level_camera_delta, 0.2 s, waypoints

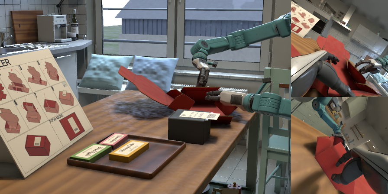R 228 342 1753, -24 92 -32, 12 -30 -95, 43, tips 15 25 124, 21 65 125, 1 102 123. L 294 336 1557, -9 22 97, 99 13 6, 96, tips 16 15 122, 21 -105 124, 4 -106 125. Base. Camera 1253, 0 21 98, 100 0 0

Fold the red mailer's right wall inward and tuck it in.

R503520507507500511486t500503500i500496500m504496502 L499500500500500500500t499497501i500500500m500500500
